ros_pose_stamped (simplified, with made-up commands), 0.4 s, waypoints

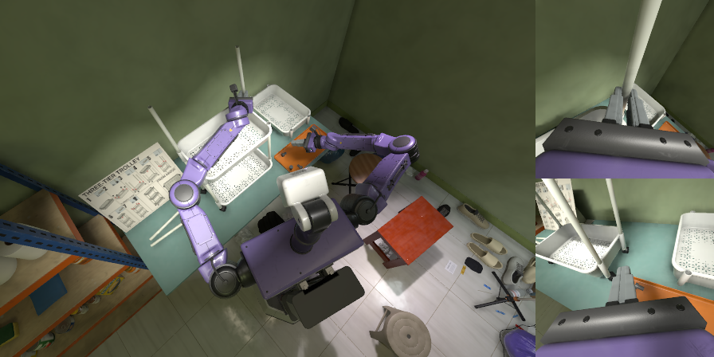R 556 -292 195, 63 63 -45, 71 -70 0, 0. L 717 -107 484, 83 -45 -34, -48 -88 0, 13. Base. Camera -36 136 1259, 40 -18 -90, -45 -89 -2
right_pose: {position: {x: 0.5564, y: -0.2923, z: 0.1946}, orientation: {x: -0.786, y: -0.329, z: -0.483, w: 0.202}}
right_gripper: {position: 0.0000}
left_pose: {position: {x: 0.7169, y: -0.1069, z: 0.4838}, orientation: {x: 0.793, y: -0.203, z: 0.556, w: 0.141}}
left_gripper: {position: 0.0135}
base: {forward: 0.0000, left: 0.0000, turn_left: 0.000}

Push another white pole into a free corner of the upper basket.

left_pose: {position: {x: 0.7169, y: -0.1068, z: 0.4786}, orientation: {x: 0.794, y: -0.203, z: 0.556, w: 0.141}}
left_gripper: {position: 0.0004}
base: {forward: -0.0001, left: 0.0000, turn_left: 0.000}
